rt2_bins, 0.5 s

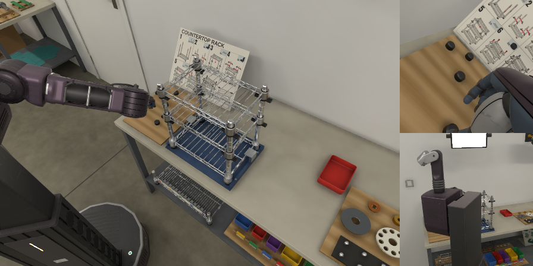R 350 -440 93, -1 -2 -100, 72 -69 1, 25, tips 13 14 104, 13 66 105, 5 37 63, -8 34 55, -17 33 50. Base. Camera -552 -565 934, 64 -8 -76, -19 -98 -6

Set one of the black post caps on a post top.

0 121 116 117 131 127 112 175 128 128 128 128 128 128 128 128 128 128 128 128 128 128 128 128 128 128
